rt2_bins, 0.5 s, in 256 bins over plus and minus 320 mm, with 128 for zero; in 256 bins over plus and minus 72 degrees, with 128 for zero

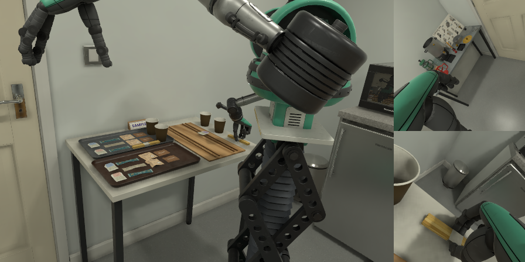R 79 -558 14, 0 0 -100, -66 -75 0, 19, tips 15 28 124, 24 62 125, 6 62 125, -10 40 64, -21 39 58. L 441 395 501, 1 0 -100, -96 -26 -1, 96, tips 15 12 123, 21 -106 124, 4 -106 125, -13 -107 122, -28 -104 102. Base. Camera 170 878 576, 9 -93 -35, -99 -12 7

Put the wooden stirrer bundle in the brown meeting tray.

0 128 128 134 128 128 128 246 128 129 128 128 127 128 128 127 128 128 128 127 128 128 127 128 128 128 128 128 128 0 128 128 128 128 128 128 128 128 128 128 128 128 128 128 128 128 128 128
